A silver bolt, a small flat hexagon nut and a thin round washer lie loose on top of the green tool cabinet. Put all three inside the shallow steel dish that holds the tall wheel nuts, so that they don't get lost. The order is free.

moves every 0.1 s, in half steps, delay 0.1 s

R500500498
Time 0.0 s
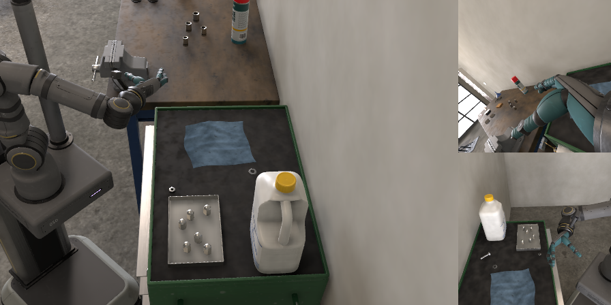C545 R446709539467517593595508532081t513490603i518589604m503590605e361684497

Rm500499500
Ri498500500m500484499
Ri496500500m500463488
Ri496500500m501452468
Ri497500500m502463463
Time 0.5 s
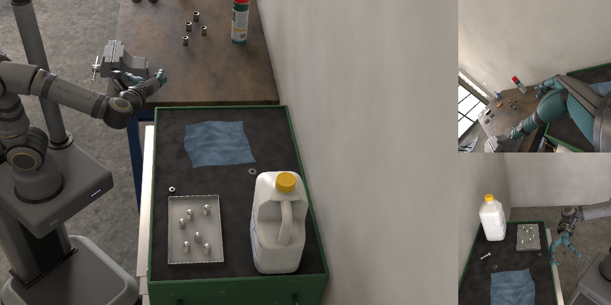C545 R446709539467517593595508532074t513490603i515589604m503563600e361684497

Rm501483472
Rm501496487
Rm500498494
Rm500500496
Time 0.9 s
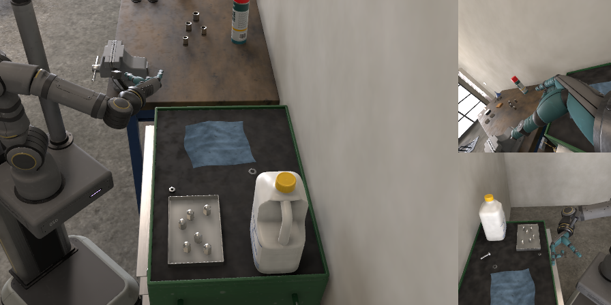C545 R446709539467517593595508532061t513490603i513589604m505537566e361684497

R518510490494506500500t500506501i500495501m500500497
R544528481482516498500t500509500i499490498
R573546470472526497500t500512495i500488494
R589554464468530497500t500513488i500487486
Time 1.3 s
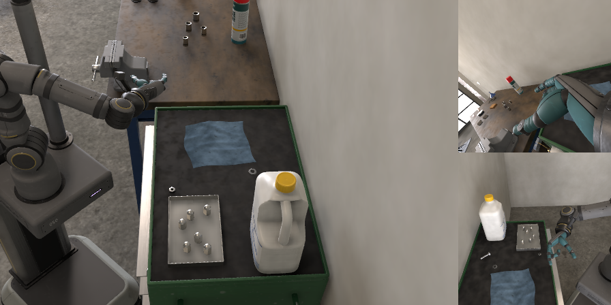C545 R450712537473523593596509526049t513496604i513580604m505537563e362684497

R599556460470532499500t500511487i500489488
R605556457470532499500t500511491i500490493
R607556455472532499500t501511495i501489498
R607556453472532497500t501510498i501490500
